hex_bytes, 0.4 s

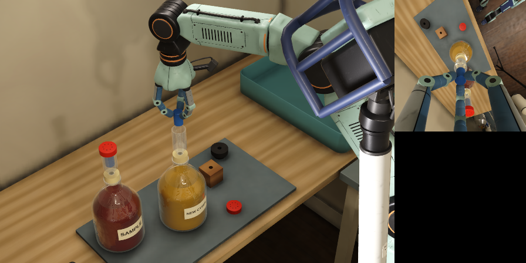R -71 982 1233, 2 100 2, -30 2 -95, 19, tips 0 -17 147, 15 9 146, -15 9 147. Camera 2145, -2 65 76, 100 2 0

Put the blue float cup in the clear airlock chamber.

7FE8068247EB7F0800F938008008008008008007F47F5803
